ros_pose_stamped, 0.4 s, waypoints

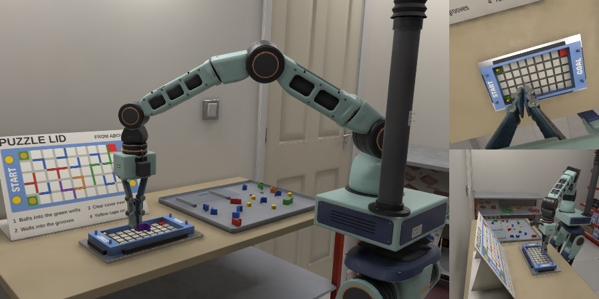R 448 473 74, 1 -1 -100, -1 -100 1, 3. Base. Camera -516 1041 459, 73 -67 -17, -67 -74 3
pose: {position: {x: 0.4475, y: 0.4730, z: 0.0740}, orientation: {x: 1.000, y: -0.003, z: 0.003, w: 0.004}}
gripper: {position: 0.0027}
base: {forward: 0.0000, left: 0.0000, turn_left: 0.000}

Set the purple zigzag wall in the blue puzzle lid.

pose: {position: {x: 0.4474, y: 0.4728, z: 0.0693}, orientation: {x: 1.000, y: -0.003, z: 0.003, w: 0.003}}
gripper: {position: 0.0000}
base: {forward: -0.0002, left: -0.0001, turn_left: 0.000}
